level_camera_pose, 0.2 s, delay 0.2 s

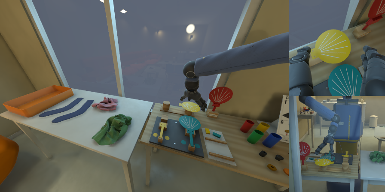R 384 441 641, 38 84 38, 71 0 -71, 152, tips 0 -92 177, 15 90 178, -15 91 178. Camera 579, 0 50 87, 100 0 0
R596610410538584538571500429152t500500500i500500500m500500500

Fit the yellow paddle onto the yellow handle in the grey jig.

R598609415548584526548499412152
